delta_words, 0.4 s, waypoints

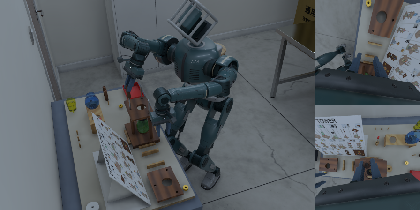R -190 908 1314, -39 89 -26, -55 0 84, 19. L -21 1024 1110, 0 100 0, -95 0 -31, 36. Base. Camera 1252, -3 61 79, 100 5 0

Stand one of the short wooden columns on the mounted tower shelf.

R right 2 down 4 tipnear 1 tipleft 1 close 9 L right 0 tipaway 0 B500500500
